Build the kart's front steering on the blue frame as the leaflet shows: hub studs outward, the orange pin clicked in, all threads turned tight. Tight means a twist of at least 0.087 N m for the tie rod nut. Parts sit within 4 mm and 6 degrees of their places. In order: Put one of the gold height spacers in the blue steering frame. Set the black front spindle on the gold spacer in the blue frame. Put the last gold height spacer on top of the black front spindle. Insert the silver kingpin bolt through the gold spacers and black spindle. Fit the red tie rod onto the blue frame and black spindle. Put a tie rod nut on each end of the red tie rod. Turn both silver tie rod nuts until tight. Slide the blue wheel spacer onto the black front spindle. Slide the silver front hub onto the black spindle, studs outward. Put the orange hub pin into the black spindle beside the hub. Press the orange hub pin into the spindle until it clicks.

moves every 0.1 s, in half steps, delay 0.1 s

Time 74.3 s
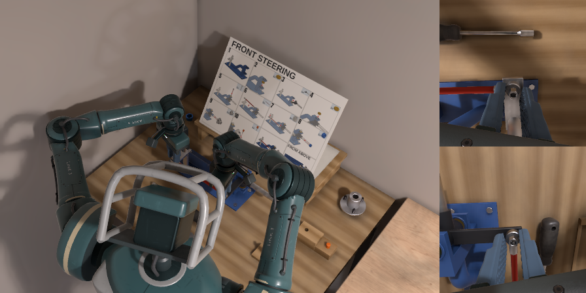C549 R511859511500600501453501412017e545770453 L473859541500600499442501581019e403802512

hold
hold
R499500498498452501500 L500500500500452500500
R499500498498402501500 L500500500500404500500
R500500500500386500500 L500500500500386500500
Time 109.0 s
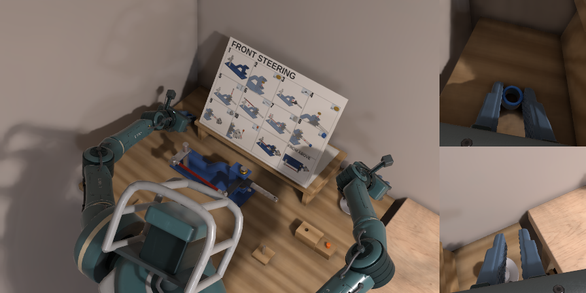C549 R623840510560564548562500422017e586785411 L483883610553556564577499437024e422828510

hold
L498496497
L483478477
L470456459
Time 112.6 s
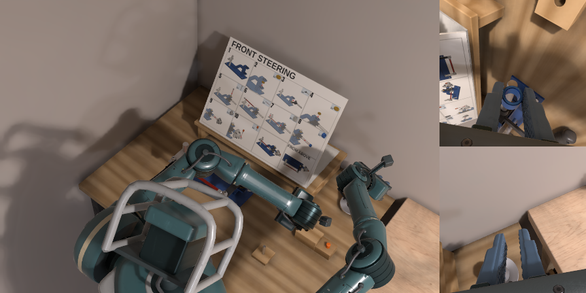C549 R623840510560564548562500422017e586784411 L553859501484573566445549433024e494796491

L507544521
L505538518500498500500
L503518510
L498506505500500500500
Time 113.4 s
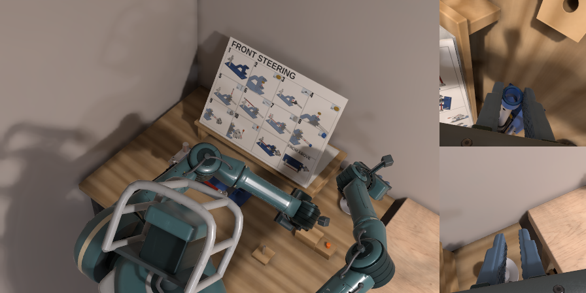C549 R623840510560564548562500422017e586784411 L553866505483573566446549432024e495800491

L486500512
L489500509
hold
hold
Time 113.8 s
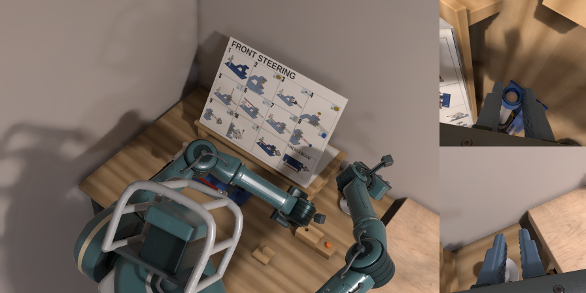C549 R623840510560564548562500422017e586784411 L551866507483573566446549432024e492800493

L489500509
L474500519
L464500529
L458500532
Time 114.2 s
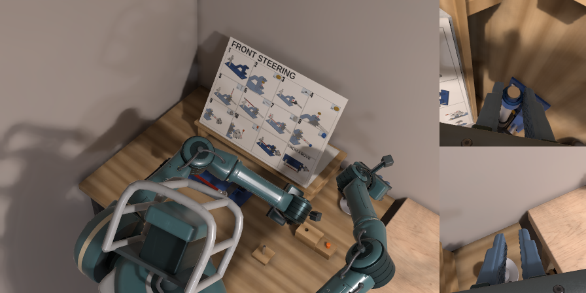C549 R623840510560564548562500422017e586784411 L547866510483573566446549432024e490799495

L457500533
L458500532
L466502526
L473502522
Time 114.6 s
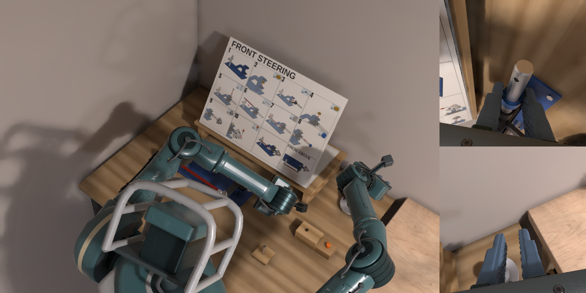C549 R623840510560564548562500422017e586784411 L538866517483573566446549432024e482797502

L479500516
L481500515
L489502509
hold
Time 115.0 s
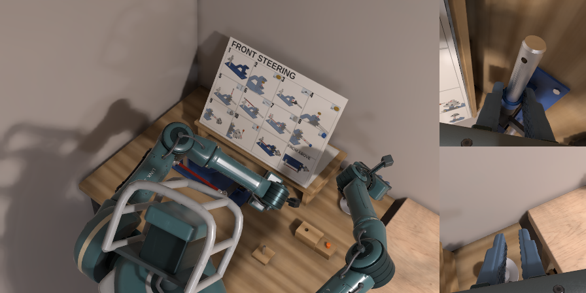C549 R623840510560564548562500422017e586784411 L534866521484573566446549432024e477796504

hold
L498500501500498500514
hold
L498500501500500500500
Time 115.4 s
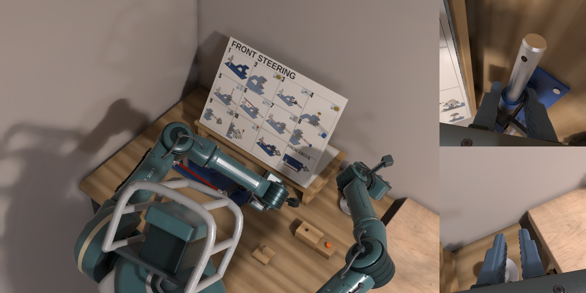C549 R623840510560564548562500422017e586784411 L534866521483573566446549432032e477796505

L500500500
R490518508500500500540e501520506 L499484489
R471548523500500500540e496544523 L498454471
R458574535500500500540 L483432469492500498500
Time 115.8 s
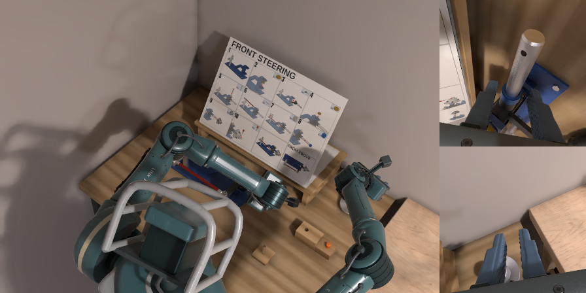C549 R621843511560564548562500422022e586786412 L533863519483573566446549432038e476795505

R452584541502500499532 L457428485476500495500
R458584535 L436434504460500490500
R471574523500500500500 L425438517448500488500
R487550510 L419442522442498486500
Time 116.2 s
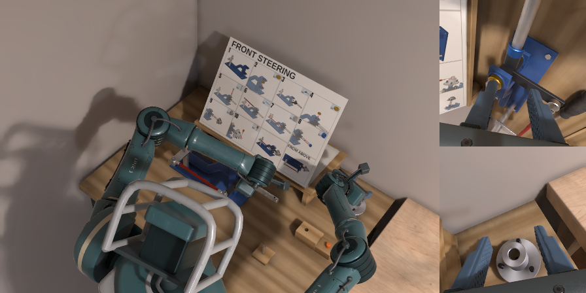C549 R612860519560564548562500422057e581798421 L523848517488586550448537423038e463787509

R497522502 L414446522439498486500
L419458522444500485500
L423476522452500488500
L444492515467500493500
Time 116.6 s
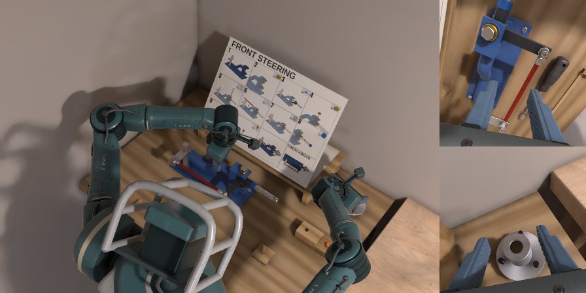C549 R611865519560564548562500422058e579802423 L506838522498599510450507413038e434788512

L474498507485500497500
hold
hold
hold
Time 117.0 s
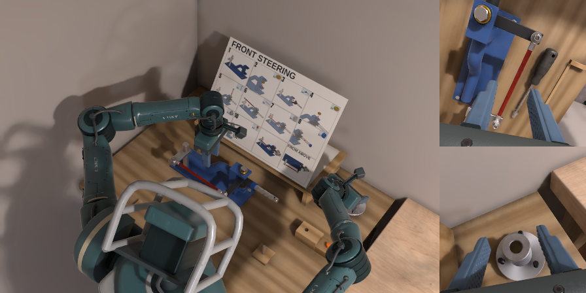C549 R611865519560564548562500422058e579802423 L501837523500600499450499413038e426791512

hold
R500516500
R500532500500502500500
R498538501
R500530500500500500460
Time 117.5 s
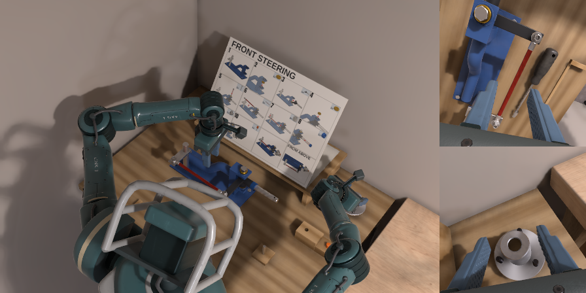C549 R611868519560564548562500421058e578805424 L501837523500600499450499413038e426791512

R500518500500500500460
R500506500500500500460
R500502500500500500460
R499500498500500500462
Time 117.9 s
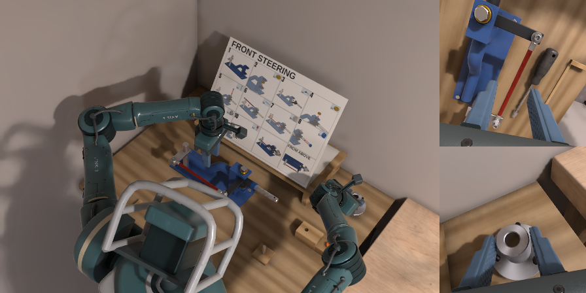C549 R611873519561564547561500421038e578807425 L501837523500600499450499413038e426791512

hold
R499496498
R495466496501500502500
R488436491504502507500
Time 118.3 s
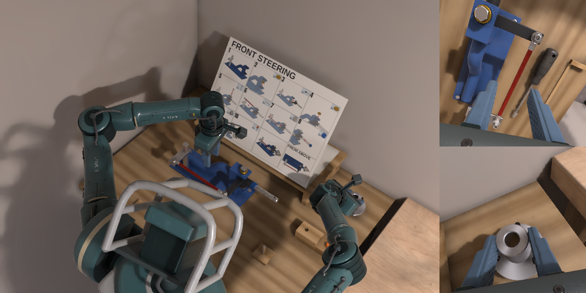C549 R611873519560564547561500421038e578807424 L501837523500600499450499413038e426791512

R472432479516508530500
R453448469528516555500
R446456464533522571500
R440458462530526575500
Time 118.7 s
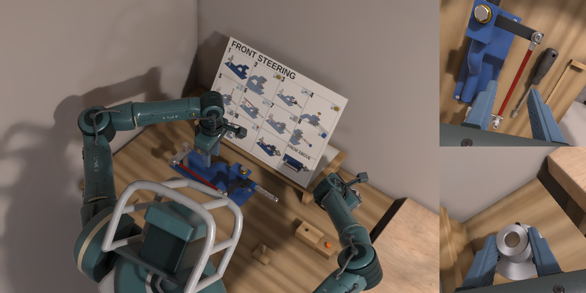C549 R605861515549570552554522419037e586798416 L501837523500600499450499413038e426791512

R437462462523528574500
R434466463517528575500e534502442
R430472465511528578500e527508450
R426476466507530578500e523514455
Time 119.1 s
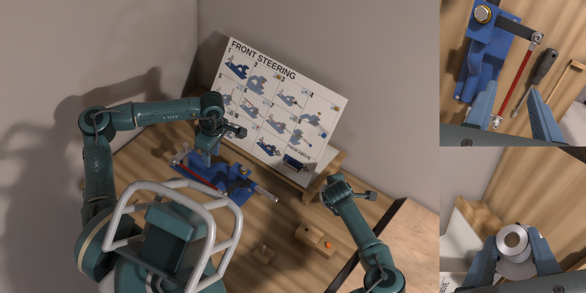C549 R592853507517579559515557419037e596797401 L501837523500600499450499413038e426791512

R420486467500530578500
R419490469494528579500
R417494470488528578500
R422498475484526571500
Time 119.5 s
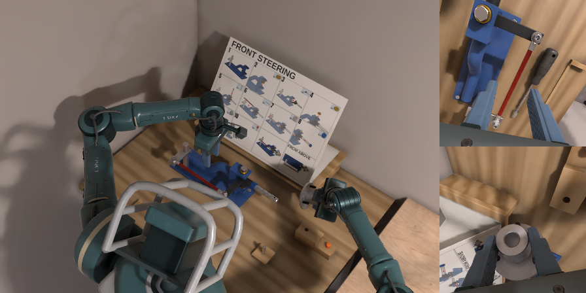C549 R575849499484579559464551422037e600801394 L501837523500600499450499413038e426791512

R433510487488516548500
R449518499495506524500
R470514503
hold
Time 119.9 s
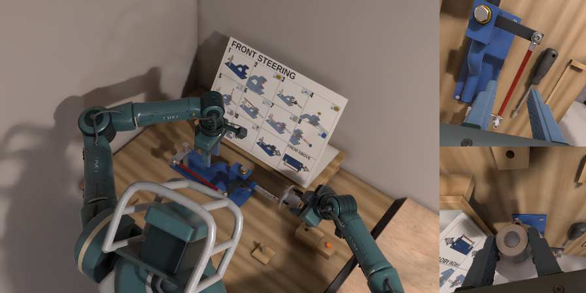C549 R561851496463574556440527425037e600807393 L501837523500600499450499413038e426791512

hold
R502498499501500502500
hold
hold
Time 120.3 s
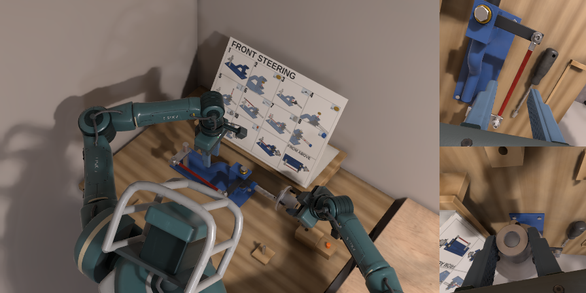C549 R560852496462574556440527425037e600807393 L501837523500600499450499413038e426791512

R503532510499500498500
R508562518501500497500
R507562517
R507542512
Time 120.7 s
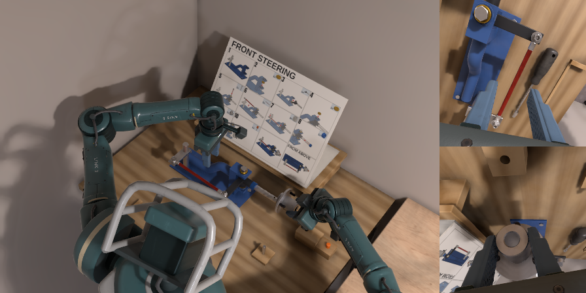C549 R560858498463574556440527425037e599810395 L501837523500600499450499413038e426791512

R502524508
R500514504
R497504504
R496500505500500500500
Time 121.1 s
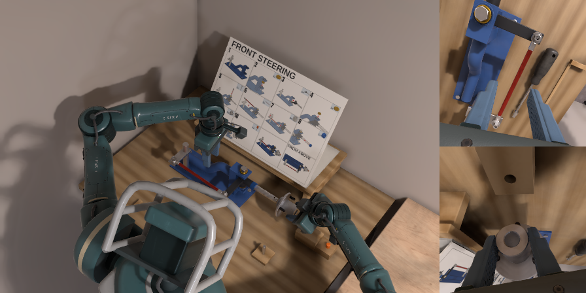C549 R561865500463574556440527425037e598814397 L501837523500600499450499413038e426791512

R492498507
R489498509
R485498510
R483498511
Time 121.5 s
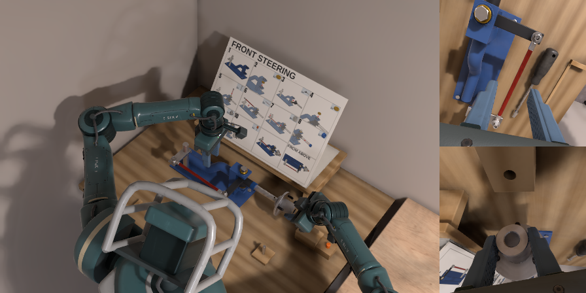C549 R560865502463574556440527425038e598814399 L501837523500600499450499413038e426791512

hold
hold
R500500500
hold
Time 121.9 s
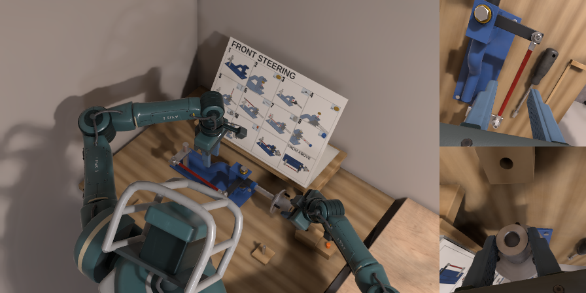C549 R558865503463574556440527425037e597814400 L501837523500600499450499413038e426791512

hold
hold
R489500509
R475500521
R464500529
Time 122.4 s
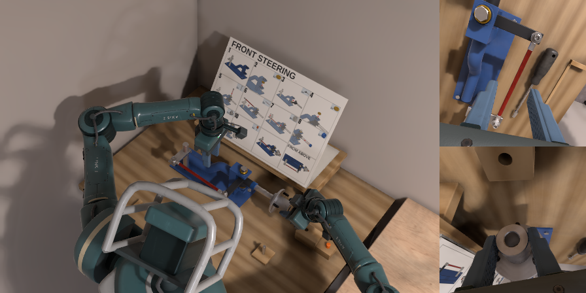C549 R556865505463574556440527425037e596814401 L501837523500600499450499413038e426791512

R460500531
R462500530
R465500528
R471500523
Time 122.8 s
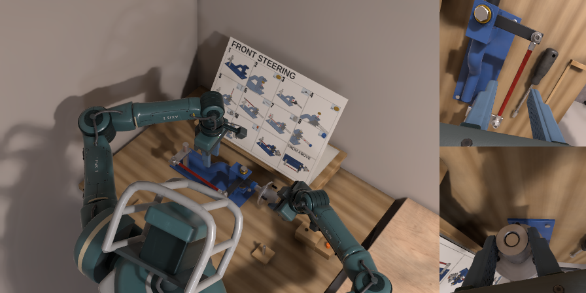C549 R548865511463574556440527425037e592814409 L501837523500600499450499413038e426791512

R477500517500500500500
R485500510
hold
hold
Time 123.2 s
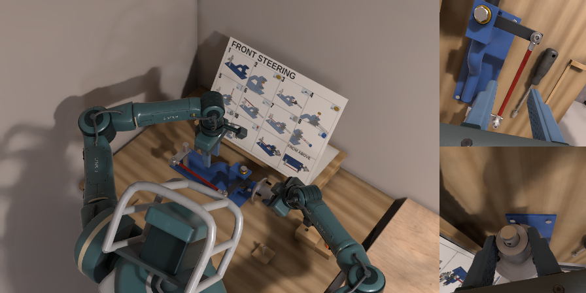C549 R545865514464574556440527425038e589813413 L501837523500600499450499413038e426791512

hold
R495500503500500500515
hold
hold
R500502500
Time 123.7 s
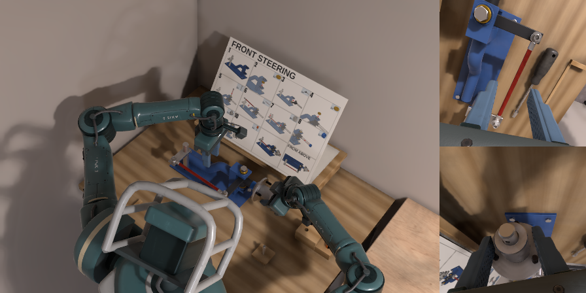C549 R544865515464574556440527425051e588813414 L501837523500600499451499413038e426791512

hold
hold
R514496488
R538486470
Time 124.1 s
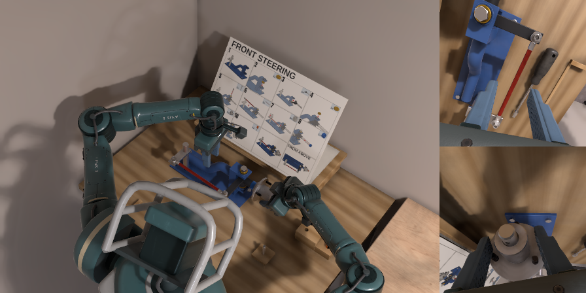C549 R544865514464574556440527425052e588813414 L501837523500600499451499413038e426791512

R559482454496502497473e534482454
R569490443487502493500e531472457
R574502440474502487500 Le499498498
R579510436461504478500
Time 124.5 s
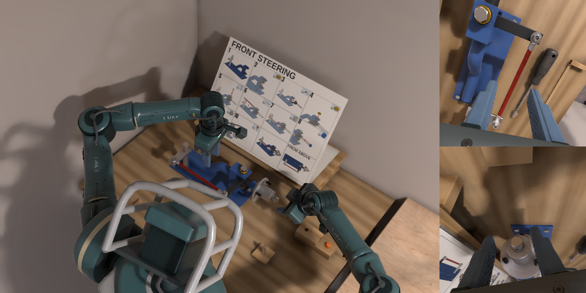C549 R557863504467579551440525424038e594810405 L501838523500600499451499413038e426791512

R580510435453506473500
R581514432450508471500
R582512434450508471500
R580512435451508470500
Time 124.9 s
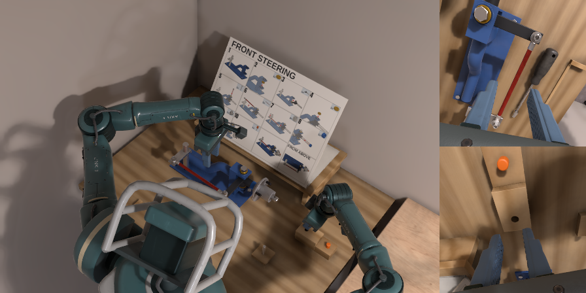C549 R574865490486596522439510421025e595801404 L501837523500600499450499413038e426790512

R567520444461506476500
R546532463481504486500
R524534482
hold
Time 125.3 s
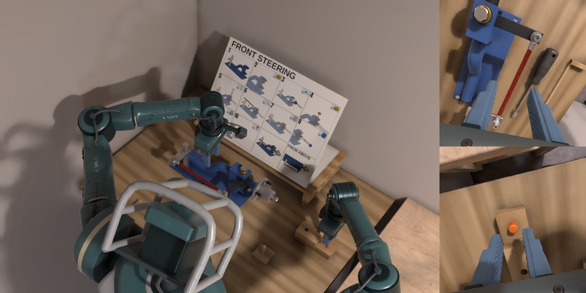C549 R587871479500600501437501422025e593798406 L501837523500600499450499413038e426790512

R502504499
hold
hold
R499514498
R499528498498500501500
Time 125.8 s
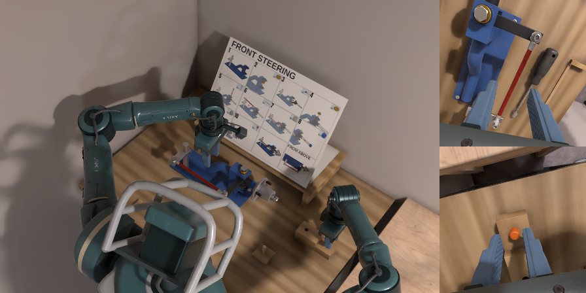C549 R587872479501600501437501422025e593799406 L501837523500600499450499413038e426790512

R499534498
R500530500500500500474
R500518500
hold
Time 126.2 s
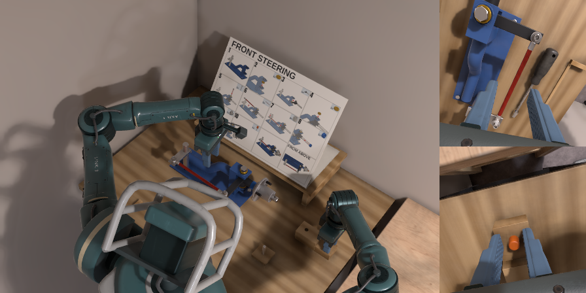C549 R587878479500600500437500422025e593803407 L501837523500600499451499413038e426790512

hold
hold
hold
hold
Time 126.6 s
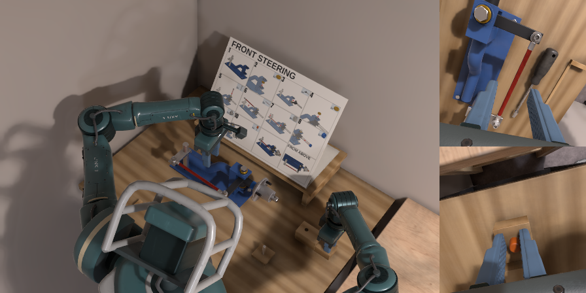C549 R588879479501600501437501422014e593803407 L501837523500600499450499413038e426790512

hold
R499500498
R499482498
R499462498
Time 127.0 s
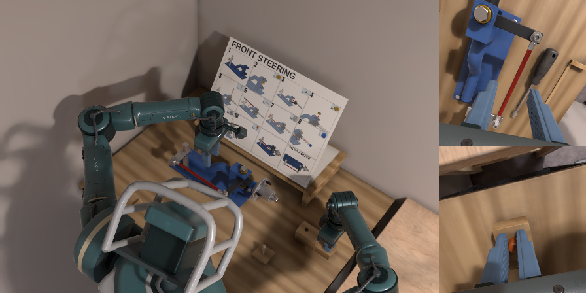C549 R587878478500600500437500422011e593803406 L501837523500600499451499413038e426790512

R500452500
R496456505
R471460525
R442464548
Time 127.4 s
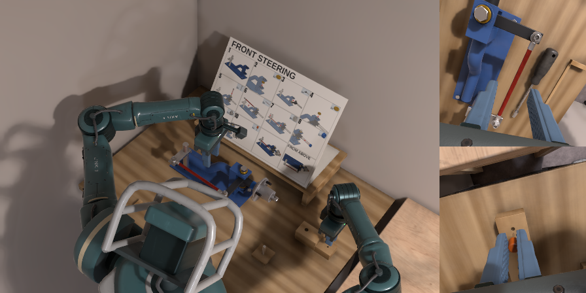C549 R586869479500600500437500422011e593799406 L501837523500600499451499413038e426790512

R424464561
R418462566
R416460567
R416458567
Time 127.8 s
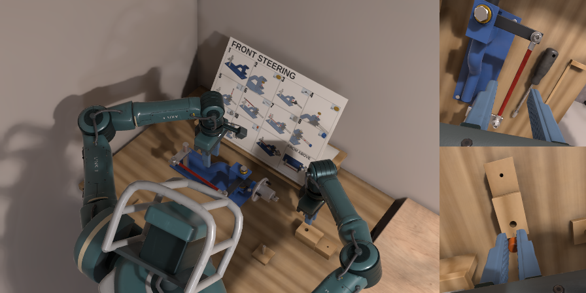C549 R570861493500600500437500422011e584796417 L501837523500600499451499413038e426790512

R418460566
R425466562
R442488548
R457506533
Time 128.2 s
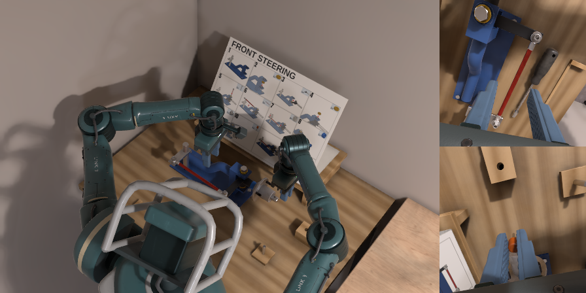C549 R553853506500600500437500422011e567795431 L501837523500600499451499413038e426790512

R477510517
hold
hold
hold
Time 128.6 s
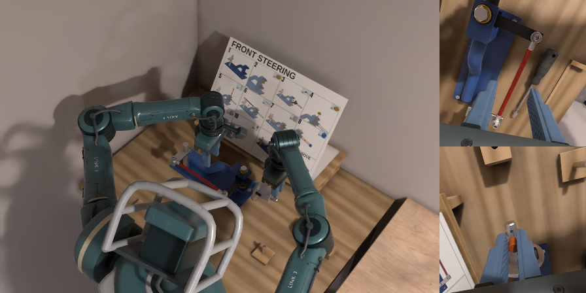C549 R549854509500600500437500422011e559797435 L501837523500600499450499413038e426790512

R502506503502498499500
R503512505502496499500
R502512503
R501510502
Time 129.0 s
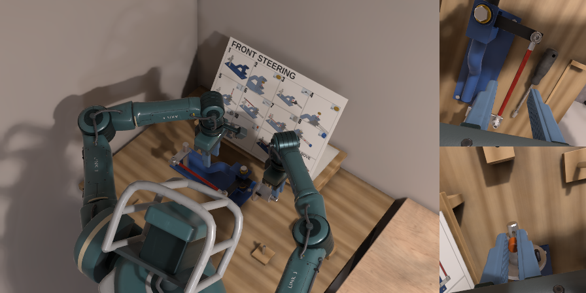C549 R549856510500600501438501421011e560797435 L501837523500600499450499413038e426790512

R502512499
R502512499
hold
hold
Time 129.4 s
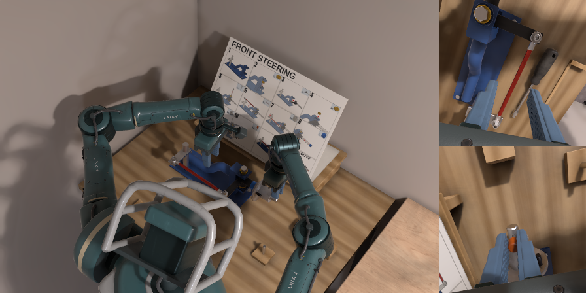C549 R549858510500600501438501421011e560799435 L501837523500600499451499413038e426790512

hold
R501510502
R501518502
R501522502
R501522502
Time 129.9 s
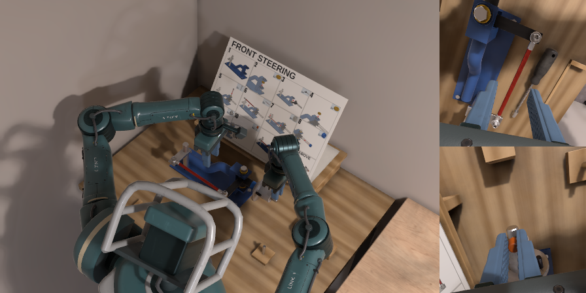C549 R549860510500600501438501421011e559799435 L501837523500600499451499413038e426790512

R501518502
R501522502
R501526502
R501528502
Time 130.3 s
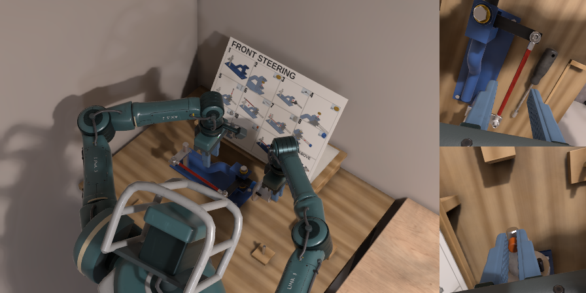C549 R549861510500600501438501421011e559800435 L500837523500600499450499413038e426790512

hold
hold
hold
hold
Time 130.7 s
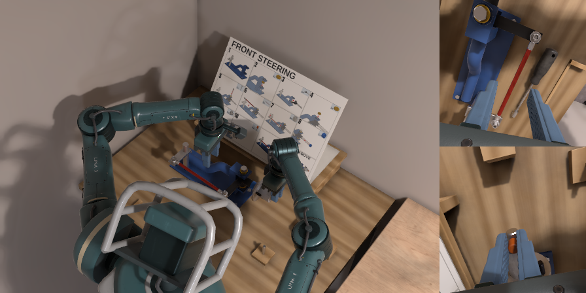C549 R549862510500600501438501421011e560801435 L500837523500600499450499413038e426790512

R503512501500500500500
R503506501
R502500499
R502496499
hold
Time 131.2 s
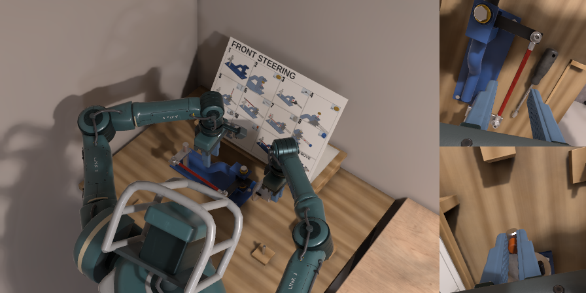C549 R549862510500600502438501421011e560801435 L501837523500600499451499413038e426790512

hold
R500496500500500500514
hold
hold
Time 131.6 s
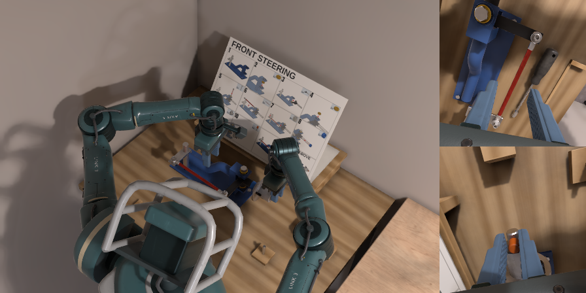C549 R549862510500600502438501421020e560801435 L501837523500600499451499413038e426790512

R500500500
R500496500
R503472498
R506446494
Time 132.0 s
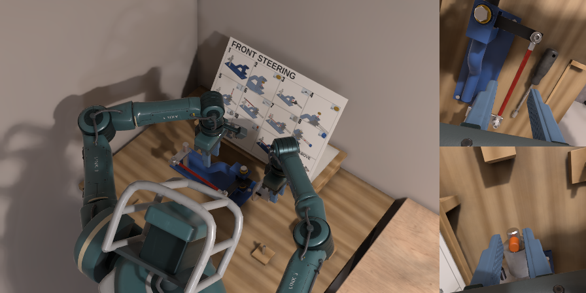C549 R549860510500600501438501421025e560800435 L501837523500600499450499413038e426790512

R514432481
R524428466
R535428451
R540430444
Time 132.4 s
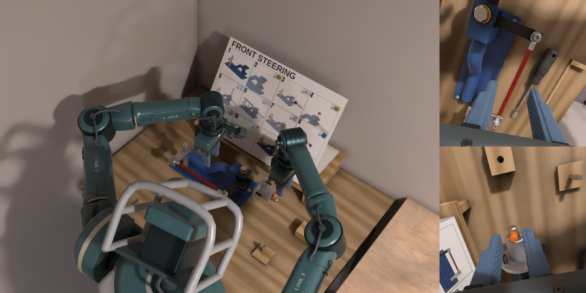C549 R553846505500600502438502421025e565792431 L501837523500600499450499413038e426790512

R535440448
R528454459
R517474477
hold
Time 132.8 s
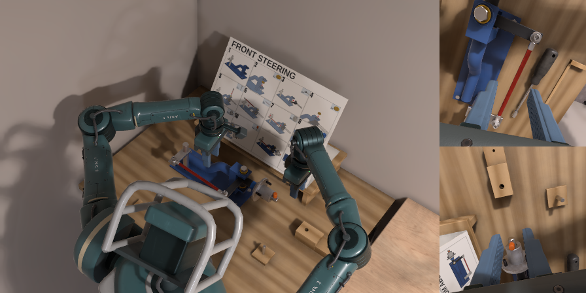C549 R560834495500600502438502421025e576784421 L501837523500600499451499413038e426790512

R500500500
hold
R497504504499500498475
R485526522
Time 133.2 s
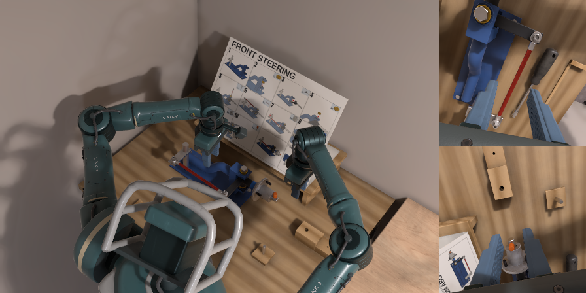C549 R561833494500600502438501421025e577783420 L501837523500600499451499413038e426790512

R470552542
R463566553498502501500
R461568554
R466560546502502499500
